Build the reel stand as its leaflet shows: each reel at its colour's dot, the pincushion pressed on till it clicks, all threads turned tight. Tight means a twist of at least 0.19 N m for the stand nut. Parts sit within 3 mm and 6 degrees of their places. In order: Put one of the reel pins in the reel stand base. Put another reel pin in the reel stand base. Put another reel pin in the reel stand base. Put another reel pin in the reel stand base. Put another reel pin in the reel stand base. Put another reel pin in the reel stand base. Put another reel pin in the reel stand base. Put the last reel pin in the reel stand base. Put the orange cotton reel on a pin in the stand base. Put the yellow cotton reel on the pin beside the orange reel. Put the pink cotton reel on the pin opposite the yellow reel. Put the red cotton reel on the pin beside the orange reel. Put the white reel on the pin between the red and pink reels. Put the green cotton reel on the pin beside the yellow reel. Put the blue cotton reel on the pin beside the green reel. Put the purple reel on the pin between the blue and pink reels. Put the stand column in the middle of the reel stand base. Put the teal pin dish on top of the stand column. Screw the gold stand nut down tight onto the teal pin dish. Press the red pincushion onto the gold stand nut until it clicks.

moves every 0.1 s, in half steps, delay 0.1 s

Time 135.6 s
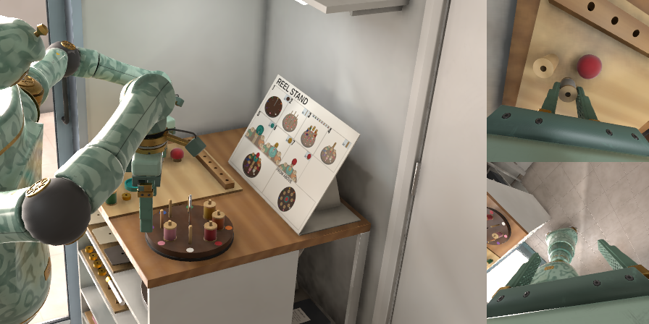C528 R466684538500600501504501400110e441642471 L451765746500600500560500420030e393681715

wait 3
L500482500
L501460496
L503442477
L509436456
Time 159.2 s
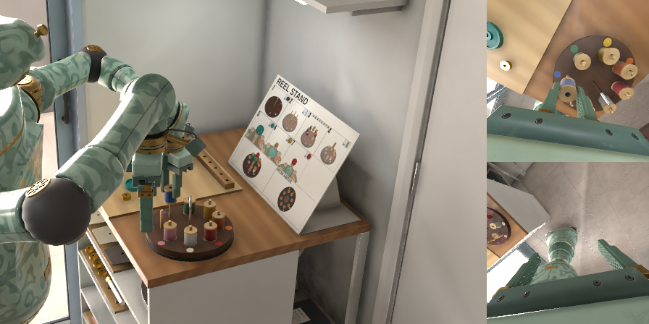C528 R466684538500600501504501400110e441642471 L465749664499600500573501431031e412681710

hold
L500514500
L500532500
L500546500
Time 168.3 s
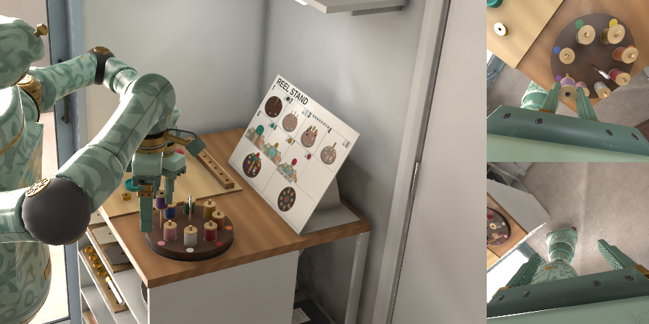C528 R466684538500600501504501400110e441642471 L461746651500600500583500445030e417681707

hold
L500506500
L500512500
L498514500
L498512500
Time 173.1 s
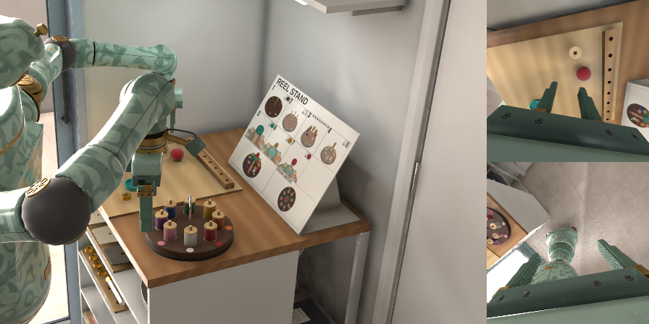C528 R466684538500600501504501400110e441642471 L454746747500600499600500508040e390678715

L498518565502482500500e545506493
L499520545502486500500
L501514522
L501510506502498500500
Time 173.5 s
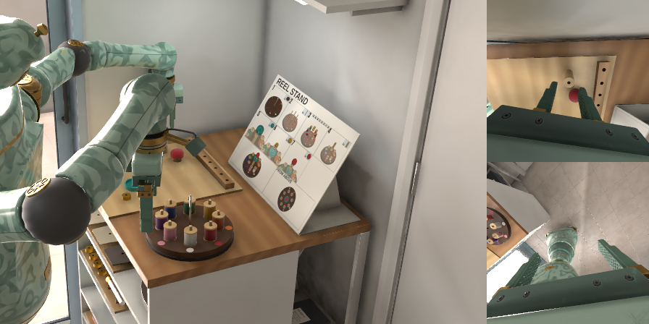C528 R466684538500600501504501400110e441642471 L453750760500600499598501520040e399680714

hold
L502500498
hold
L500500500
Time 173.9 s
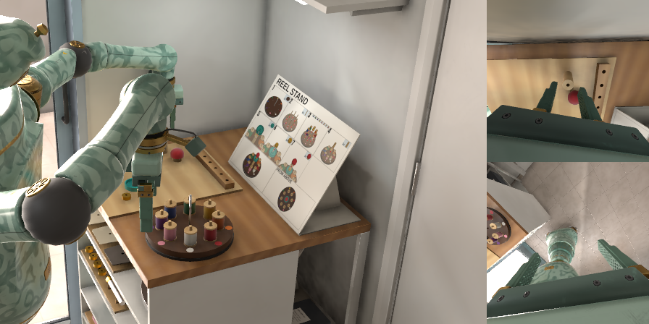C528 R466684538500600501504501400110e441642471 L453751760500600500598500520040e400681713

hold
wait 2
L500510500
L500522500
L498532500
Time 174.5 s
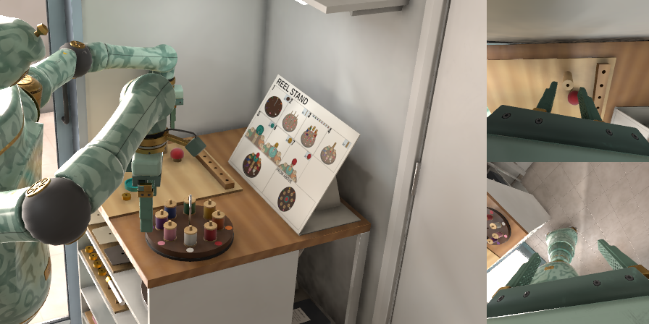C528 R466684538500600501504501400110e441642471 L453751760500600500598500520040e401681713

L500538500
L498532500
L498522500
L500510500
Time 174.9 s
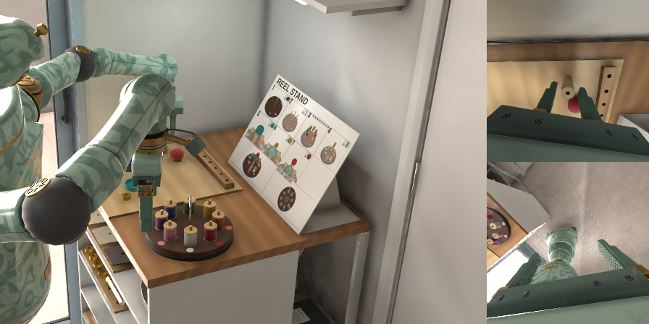C528 R466684538500600501504501400110e441642471 L453759760500600500598500520040e403683713

hold
hold
L498500500500500500460
hold
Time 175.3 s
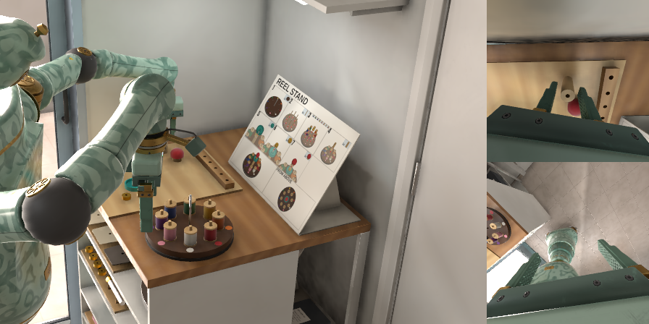C528 R466684538500600501504501400110e441642471 L453760760500600500598500520036e404684712

hold
hold
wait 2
L500482500
L500462498
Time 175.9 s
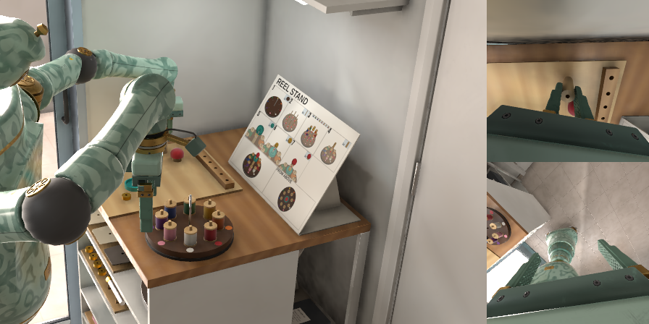C528 R466684538500600501504501400110e441642471 L453760760500600500598500520022e404684712

L501436492
L502420484
L506422461500504500500
L513436437500512500500
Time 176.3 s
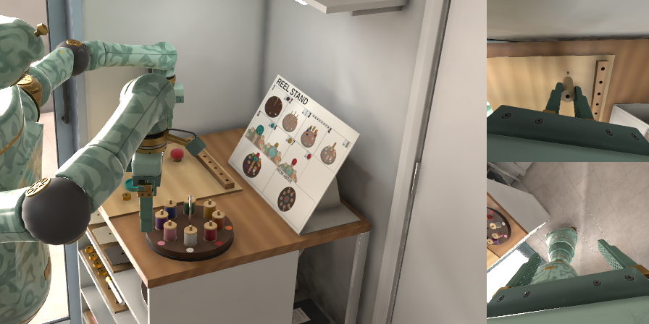C528 R466684538500600501504501400110e441642471 L454746758500600500598500520022e399680714

L520454416498518500500
L522472404498524500500
L523482397498526502500
L522484395498526502500
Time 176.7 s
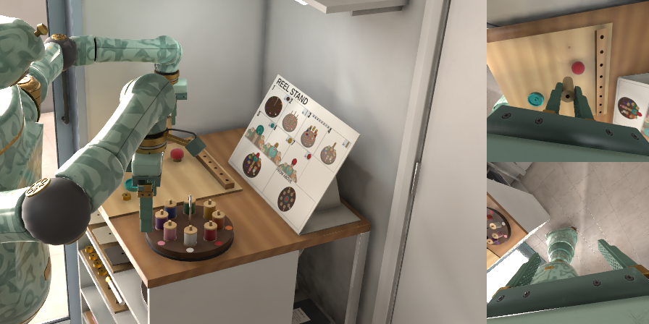C528 R466684538500600500504500400110e441642471 L458738740501600501600499506022e391677715

L522486395498526500500
L522486395498526500500
L522486393498526500500
L524484393498526500500
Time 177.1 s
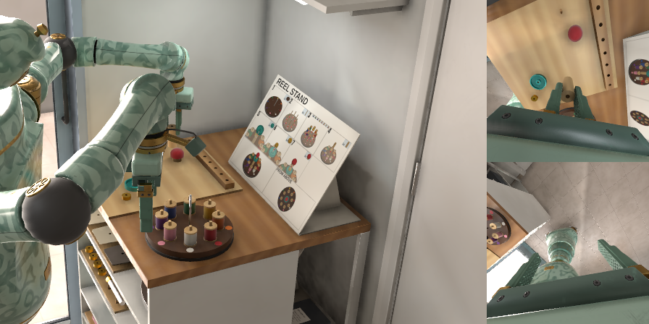C528 R466684538500600500504500400110e441642471 L463735718500600501599500487022e390677715

L522484395498526500500
L522486393498528502500
L522486393498528502500e549492492
L524484395498526500500
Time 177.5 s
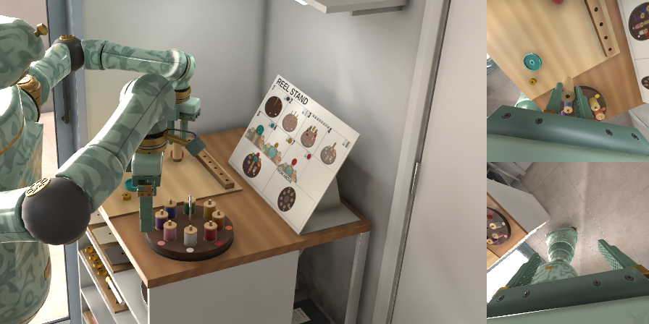C528 R466684538500600500504500400110e441642471 L468732696500600501595500468022e397677714

L523482397500526500500
L521484396498526500500
L522484395498526500500
L523486397500526500500
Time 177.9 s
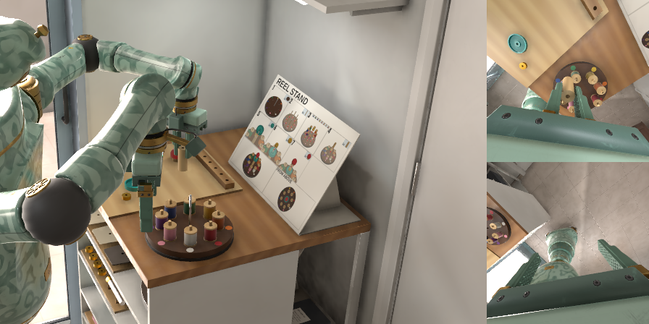C528 R466684538500600500504500400110e441642471 L473728675500600500587500450022e409675711

L520490404500526500500
L517496414498524500500
L513510437498520498500
L508520462500514498500
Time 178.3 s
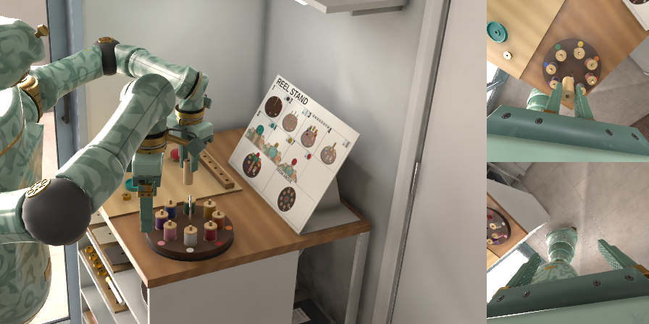C528 R466684538500600501504500400110e441642471 L478727655499600500576501435022e423674704

L504518483500508500500
L501510496
hold
hold
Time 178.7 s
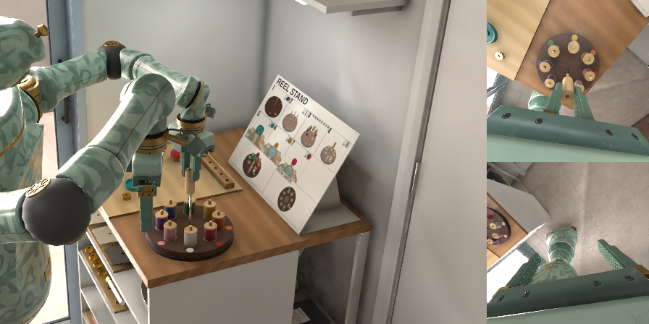C528 R466684538500600501504501400110e441642471 L478730652500600500573500432022e427675702

L498500500
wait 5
L502502500
L502504502
L502508502
L500510502
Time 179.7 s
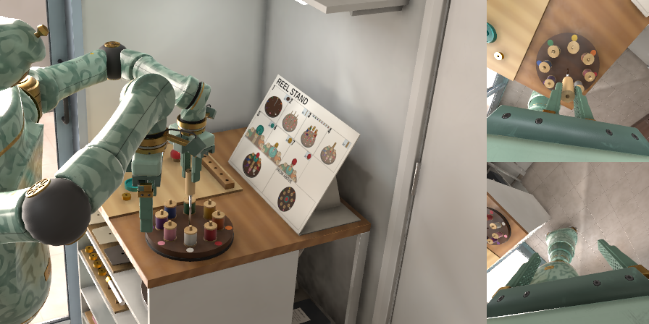C528 R466684538500600501504501400110e441642471 L479731652500600500573501432022e427676702

L500510500
L498510500
hold
hold
